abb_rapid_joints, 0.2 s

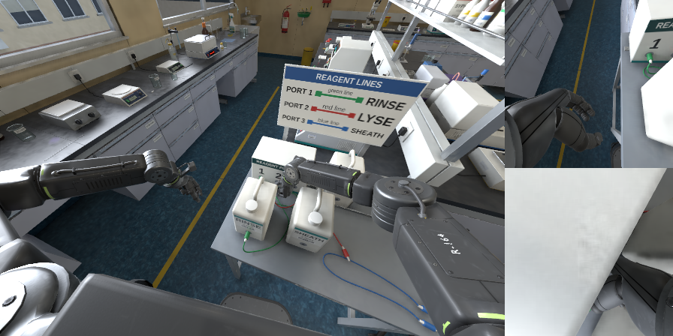R joints 72 12 -107 61 86 -52 162, 582 -1 53, 29 70 -66, -22 -62 -75, 9, tips 13 29 104, 20 51 105, 6 49 105, -9 36 47, -18 35 43. L joints 76 78 -99 121 68 -56 85, 408 274 162, -27 -47 -84, -78 -40 48, 28, tips 13 -19 104, 20 -60 105, 5 -60 105, -9 -34 55, -18 -34 49. Torso joints 869. Base. Camera 132 18 687, 65 13 -75, 20 -98 0
T_ROB_R: MoveAbsJ [71.9,12.4,-107.0,60.9,86.2,-51.7,162.4], vmax, fine, tool0;
T_ROB_R: g_MoveTo 8.9;
T_ROB_R: Set_thumb [12.8,28.5,104.4];
T_ROB_R: Set_index [20.0,50.7,105.4];
T_ROB_R: Set_middle [5.7,49.3,104.6];
T_ROB_R: Set_ring [-8.5,35.9,47.0];
T_ROB_R: Set_little [-18.4,35.4,42.5];
T_ROB_L: MoveAbsJ [75.8,77.8,-99.3,121.3,68.5,-56.3,85.2], vmax, fine, tool0;
T_ROB_L: g_MoveTo 28.2;
T_ROB_L: Set_thumb [12.9,-18.9,104.1];
T_ROB_L: Set_index [19.8,-59.6,105.3];
T_ROB_L: Set_middle [5.1,-59.9,105.3];
T_ROB_L: Set_ring [-8.6,-34.0,55.4];
T_ROB_L: Set_little [-18.5,-33.5,49.2];
Set_torso [869.4];
Set_base [0.0,0.0,0.0];

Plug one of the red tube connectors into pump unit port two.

T_ROB_R: MoveAbsJ [71.7,12.3,-106.8,60.2,86.5,-51.7,161.6], vmax, fine, tool0;
T_ROB_R: g_MoveTo 0.0;
T_ROB_R: Set_thumb [15.3,42.8,99.3];
T_ROB_R: Set_index [17.9,38.7,100.9];
T_ROB_R: Set_middle [5.5,43.9,102.2];
T_ROB_R: Set_ring [-9.0,35.4,46.7];
T_ROB_R: Set_little [-18.1,35.4,42.4];
T_ROB_L: g_MoveTo 28.6;
T_ROB_L: Set_thumb [12.9,-18.0,104.5];
T_ROB_L: Set_index [20.0,-59.8,105.3];
T_ROB_L: Set_middle [5.5,-60.6,105.3];
T_ROB_L: Set_ring [-8.8,-34.1,54.6];
T_ROB_L: Set_little [-18.2,-33.6,48.5];
Set_base [-0.1,0.0,0.0];
